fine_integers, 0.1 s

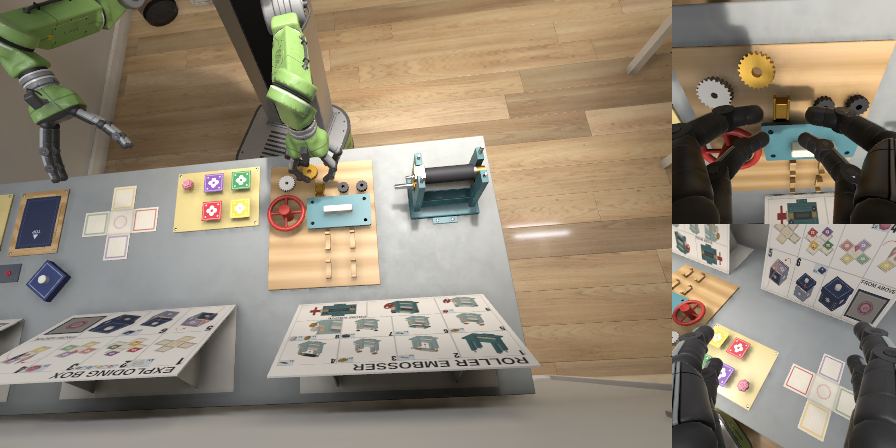R 566 -45 266, 55 56 -62, 74 -67 5, 126, tips 18 -74 147, 18 74 147, -18 74 147, -18 -74 147. L 392 359 80, 13 7 -99, -29 96 3, 34, tips 19 25 131, 18 -25 131, -18 -22 146, -18 23 147. Base. Camera 762 632 918, -29 -21 -94, -31 94 -12
56641,-4529,26574,-23449,-10649,-11670,12610,1842,-7386,14667,1842,7366,14673,-1842,7366,14673,-1842,-7367,14672,39208,35901,8036,-4364,29654,795,3394,1860,2480,13064,1842,-2515,13087,-1842,-2232,14634,-1842,2288,14671,0,0,0

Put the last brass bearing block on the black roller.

56631,-4536,26576,-23457,-10665,-11677,12610,1842,-7381,14668,1842,7362,14675,-1842,7362,14675,-1842,-7362,14674,39203,35826,6097,-4347,30491,326,3419,1860,2512,13007,1842,-2543,13098,-1842,-2265,14656,-1842,2220,14627,10,-12,-4
